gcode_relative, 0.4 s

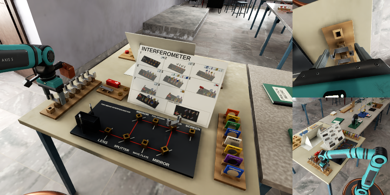R 460 258 58, 0 0 -100, -24 97 0, 80. Base. Camera 200 -468 580, 64 47 -61, 61 -79 3

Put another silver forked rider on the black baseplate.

G91 G1 X0.3 Y-0.3 Z2.7 A-0.1 B0.1 C0.0 S51.5
